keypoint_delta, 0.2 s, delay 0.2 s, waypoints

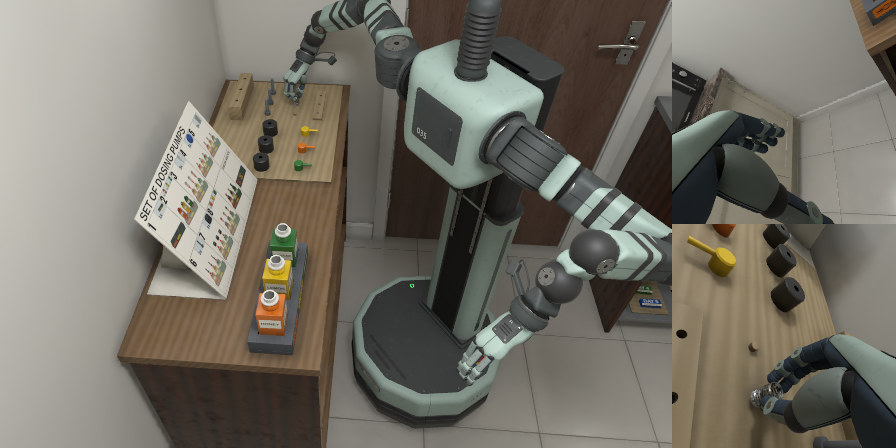R -128 1026 1545, 0 100 0, -72 0 -69, 12, tips 13 29 104, 20 53 105, 5 54 105, -8 34 53. L 265 874 493, -1 100 -1, 87 1 50, 81, tips 13 10 103, 18 -89 104, 3 -89 105, -11 -90 102. Base. Camera 1067, 0 73 69, 100 0 0

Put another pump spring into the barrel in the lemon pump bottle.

R499487499494500493511500509t501508498i499495498m500495498r500500498 L500500499 B500499501
